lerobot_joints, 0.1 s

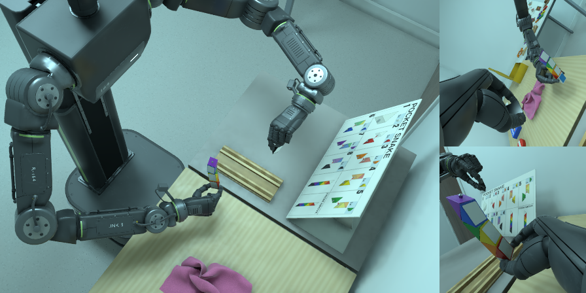R joints 26 46 -63 97 -11 13 115, 466 -43 92, -6 91 -42, 94 19 28, 10, tips 13 23 104, 13 54 106, 5 38 53, -9 36 47, -18 35 43. L joints 68 40 -66 76 128 -68 -94, 561 97 239, 19 -45 -87, 35 86 -36, 10, tips 13 -24 104, 13 -54 105, 5 -38 53, -8 -35 47, -18 -35 43. Torso joints 776. Base. Camera 700 -488 1292, -22 41 -88, 83 55 5
{"right_j1.pos": 26.1, "right_j2.pos": 45.6, "right_j3.pos": -62.5, "right_j4.pos": 96.8, "right_j5.pos": -10.9, "right_j6.pos": 12.9, "right_j7.pos": 115.4, "right_grip.pos": 12, "right_thumb_x.pos": 13.3, "right_thumb_y.pos": 23.4, "right_thumb_z.pos": 103.7, "right_index_x.pos": 13.3, "right_index_y.pos": 53.9, "right_index_z.pos": 105.6, "right_middle_x.pos": 5.4, "right_middle_y.pos": 37.7, "right_middle_z.pos": 52.6, "right_ring_x.pos": -8.7, "right_ring_y.pos": 35.7, "right_ring_z.pos": 46.7, "right_little_x.pos": -18.3, "right_little_y.pos": 35.2, "right_little_z.pos": 43.0, "left_j1.pos": 67.8, "left_j2.pos": 39.9, "left_j3.pos": -66.4, "left_j4.pos": 76.0, "left_j5.pos": 128.2, "left_j6.pos": -67.8, "left_j7.pos": -93.6, "left_grip.pos": 12, "left_thumb_x.pos": 12.8, "left_thumb_y.pos": -23.5, "left_thumb_z.pos": 104.2, "left_index_x.pos": 12.6, "left_index_y.pos": -53.9, "left_index_z.pos": 105.3, "left_middle_x.pos": 5.3, "left_middle_y.pos": -37.7, "left_middle_z.pos": 52.9, "left_ring_x.pos": -8.4, "left_ring_y.pos": -35.2, "left_ring_z.pos": 47.0, "left_little_x.pos": -18.2, "left_little_y.pos": -35.1, "left_little_z.pos": 42.8, "t1.pos": 776.4, "forward.pos": 0.0, "left.pos": 0.0, "turn_left.pos": 0.0}

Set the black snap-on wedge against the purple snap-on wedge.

{"right_j1.pos": 26.1, "right_j2.pos": 45.7, "right_j3.pos": -62.5, "right_j4.pos": 96.9, "right_j5.pos": -10.9, "right_j6.pos": 12.9, "right_j7.pos": 115.4, "right_grip.pos": 0, "right_thumb_x.pos": 14.6, "right_thumb_y.pos": 37.6, "right_thumb_z.pos": 99.2, "right_index_x.pos": 15.1, "right_index_y.pos": 39.7, "right_index_z.pos": 100.9, "right_middle_x.pos": 5.4, "right_middle_y.pos": 37.7, "right_middle_z.pos": 52.6, "right_ring_x.pos": -9.0, "right_ring_y.pos": 35.1, "right_ring_z.pos": 47.0, "right_little_x.pos": -18.0, "right_little_y.pos": 35.2, "right_little_z.pos": 43.1, "left_j1.pos": 71.1, "left_j2.pos": 35.6, "left_j3.pos": -70.8, "left_j4.pos": 79.4, "left_j5.pos": 127.4, "left_j6.pos": -75.7, "left_j7.pos": -109.5, "left_grip.pos": 0, "left_thumb_x.pos": 13.9, "left_thumb_y.pos": -38.1, "left_thumb_z.pos": 99.6, "left_index_x.pos": 14.6, "left_index_y.pos": -39.6, "left_index_z.pos": 100.8, "left_middle_x.pos": 5.3, "left_middle_y.pos": -37.3, "left_middle_z.pos": 53.2, "left_ring_x.pos": -8.7, "left_ring_y.pos": -35.0, "left_ring_z.pos": 47.1, "left_little_x.pos": -17.7, "left_little_y.pos": -34.3, "left_little_z.pos": 43.5, "t1.pos": 776.3, "forward.pos": 0.1, "left.pos": 0.2, "turn_left.pos": 0.0}
